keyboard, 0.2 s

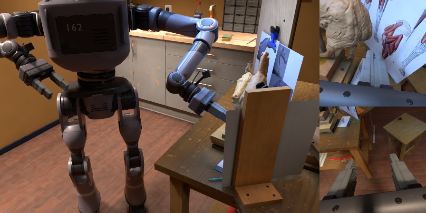R -349 356 814, 75 53 -39, -47 1 -88, 60. L 210 445 769, 79 41 -46, -50 0 -86, 1. Camera 1413, -1 46 89, 100 2 0

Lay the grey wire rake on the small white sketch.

L> d15 f15 s12 k1 q2 l1 z3
